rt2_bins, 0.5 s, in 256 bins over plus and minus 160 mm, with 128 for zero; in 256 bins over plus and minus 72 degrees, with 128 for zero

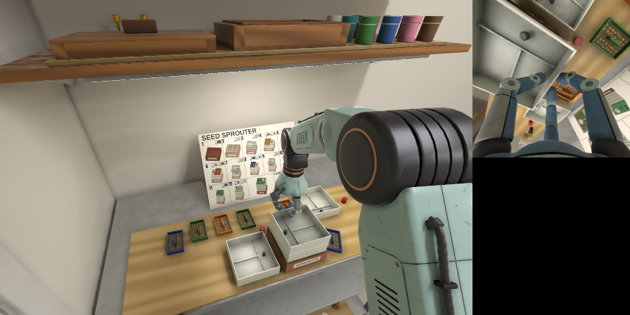R 485 -113 122, -7 0 -100, 100 2 -7, 19, tips 0 -18 146, 15 9 146, -15 9 147. Base. Head -16 34. Camera 60 186 662, 80 -23 -56, -28 -96 0

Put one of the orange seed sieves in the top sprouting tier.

0 136 147 173 128 127 146 216 128 128 128 129 128 128 127 128 128 128 128 128 128 128
